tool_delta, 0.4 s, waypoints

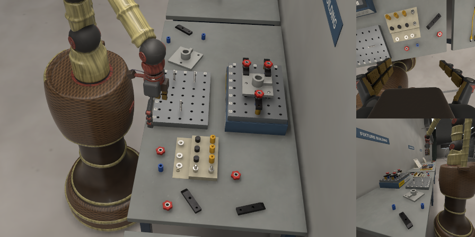R -83 1090 1010, 0 100 0, -23 0 -97, 132. Base. Camera 1427, 0 74 67, 100 0 0

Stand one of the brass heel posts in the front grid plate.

R500500500500500500500 B532444580
